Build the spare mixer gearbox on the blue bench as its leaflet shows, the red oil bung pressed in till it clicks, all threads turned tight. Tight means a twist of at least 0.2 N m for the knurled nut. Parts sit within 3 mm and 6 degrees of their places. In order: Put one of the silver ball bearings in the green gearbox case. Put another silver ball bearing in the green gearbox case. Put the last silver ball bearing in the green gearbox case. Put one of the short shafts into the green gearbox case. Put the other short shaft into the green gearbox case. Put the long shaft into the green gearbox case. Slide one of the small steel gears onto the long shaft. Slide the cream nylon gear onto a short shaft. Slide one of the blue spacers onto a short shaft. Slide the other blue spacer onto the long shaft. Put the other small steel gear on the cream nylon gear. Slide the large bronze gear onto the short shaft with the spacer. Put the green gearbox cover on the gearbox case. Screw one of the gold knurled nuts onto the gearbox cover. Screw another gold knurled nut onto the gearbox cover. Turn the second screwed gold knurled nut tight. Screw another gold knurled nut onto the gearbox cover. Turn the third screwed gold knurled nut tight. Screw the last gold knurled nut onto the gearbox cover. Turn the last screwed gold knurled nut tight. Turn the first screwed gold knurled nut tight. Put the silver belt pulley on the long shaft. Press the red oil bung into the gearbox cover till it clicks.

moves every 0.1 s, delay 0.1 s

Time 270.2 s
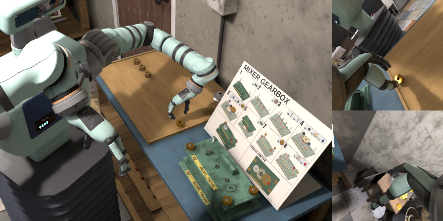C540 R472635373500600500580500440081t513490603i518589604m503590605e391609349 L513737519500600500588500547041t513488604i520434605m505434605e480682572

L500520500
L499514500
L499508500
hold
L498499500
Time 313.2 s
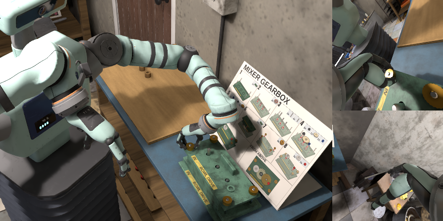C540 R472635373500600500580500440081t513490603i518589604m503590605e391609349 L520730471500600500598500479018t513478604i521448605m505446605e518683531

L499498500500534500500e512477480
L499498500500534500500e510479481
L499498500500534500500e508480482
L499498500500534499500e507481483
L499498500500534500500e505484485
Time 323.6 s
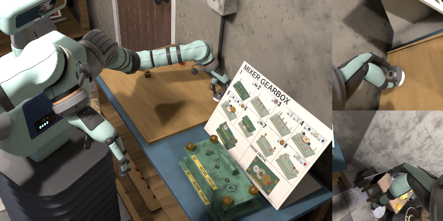C540 R472635373500600500580500440081t513490603i518589604m503590605e391609349 L556744560500600500408500538026t513484604i520445605m505445605e463708564

Lt500499500i500501500m500499500
Lt500493499i500502499m500504499
Lt501487498i499504499m500507499
Lt500491499i499503499m500505499
Lt500493499i499504499m500504499
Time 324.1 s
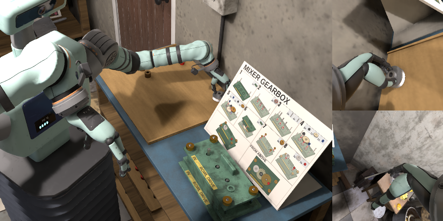C540 R472635373500600500580500440081t513490603i518589604m503590605e391609349 L556744560500600500407500538019t513479604i520448605m506447605e463708564

L499494500t500492499i500505499m500504499
L499485500500501500500t500491498
L498476499500504500500t501489497i499506498m499506498
L496470498500507500500t501488497i499507498m499507498
L494463494500510500500t501487497i499508498m499508498
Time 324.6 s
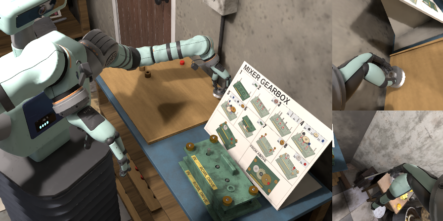C540 R473635373500600500580500440081t513490603i518589604m503590605e391609349 L556737560500600500409500542017t513478604i520449605m505448605e464706566

L490456489500513500500t502485496m500508497
L483456482500515500500t502484496i498508498
L476461474500515500500i498508497e493484511
L473468466499515500500
L472475460499515501500
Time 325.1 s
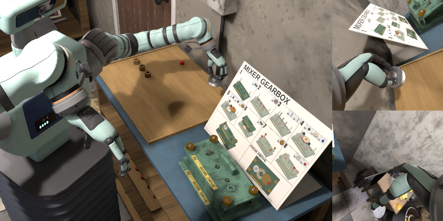C540 R472635373500600500580500440081t513490603i518589604m503590605e391609349 L547716550501600501423500563017t513478604i520449605m505449605e462695574

L478482455500514501500
L489487450499513501500
L498492447499512501500e526497494
L503495445499512500500
L502497445499511500500
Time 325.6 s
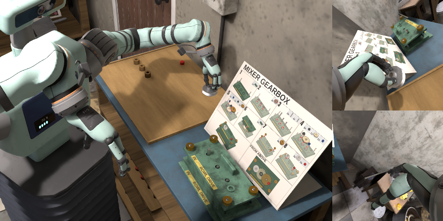C540 R472635373500600500580500440081t513490603i518589604m503590605e391609349 L541709524500600501441499580017t513478604i520449605m505449605e467690575

L498497445499511500500
L495496445499510500500
L493496445499509500500e532498483
L491497445499509499500e532500479
L491497445499508499500e532499478
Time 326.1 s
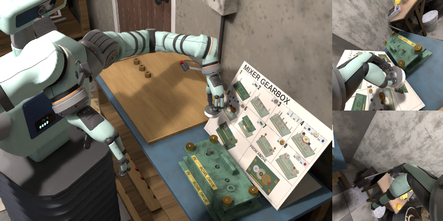C540 R472635373500600500580500440081t513490603i518589604m503590605e391609349 L540709494500600502457499590017t513478604i520449605m505449605e485687568

L490497447499507500500e533498474
L490497448498507500500e531502471
L492498456498505500500e525505472
L494502471499503500500
L496503484499502499500
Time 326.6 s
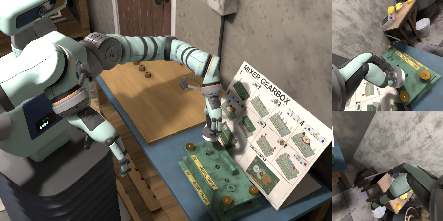C540 R473635373500600500580500440081t513490603i518589604m503590605e391609349 L537709467500600501468499595017t513478604i520449605m505449605e502686554

L497501494
hold
hold
hold
L499511499
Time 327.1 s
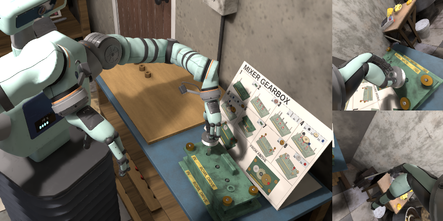C540 R472635373500600500580500440081t513490603i518589604m503590605e391609349 L536710465501600501469500595017t513478604i520449605m505449605e504688552

L499522498
L499519499
L499511500
L499506501
L498504500
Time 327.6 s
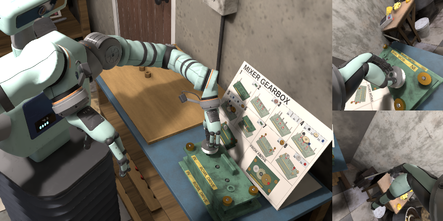C540 R472635373500600500580500440081t513490603i518589604m503590605e391609349 L536719464500600500469500595017t513478604i520449605m505449605e501693551

L498504500
L499504500
hold
hold
hold
L499505500e496508497
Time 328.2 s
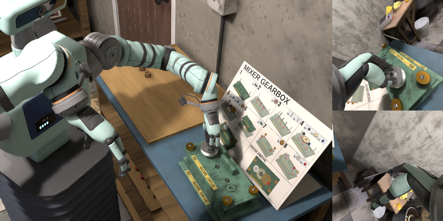C540 R472635373500600500580500440081t513490603i518589604m503590605e391609349 L536722464501600500469500595017t513478604i520449605m505449605e500695551

L499511500
L499510500
L498506500
L498502500
hold
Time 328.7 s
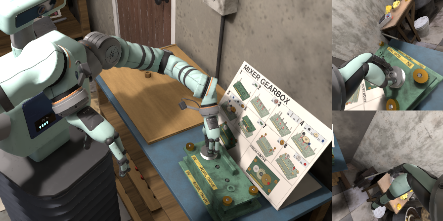C540 R472635373500600500580500440081t513490603i518589604m503590605e391609349 L536726464500600500469500595017t513478604i520449605m505449605e498698550

hold
Lt501492498i499504499m500504498
L499498500t499500500i500500501m500501500
Lt500501500i500499500m500499500
Lt500501500i500498500m500498500
Lt500501500m500498500
L499497501t500502500i500497500m500497500
L499487502500499500500t500508500i500490500m500490500
L498476506500497500500t500506500i500490500m500490500
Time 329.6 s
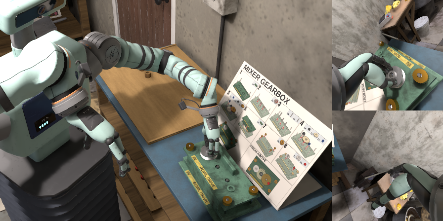C540 R472635373500600500580500440081t513490603i518589604m503590605e391609349 L536726464501600500469500595022t512481605i520447606m505446605e498698550

L496474519500495500500t500503500
L495477534500494500500t500499500e486483527
L494486545500493500500e473488532
L494494552500492500500e463493533
L494500555500492500500e457499530
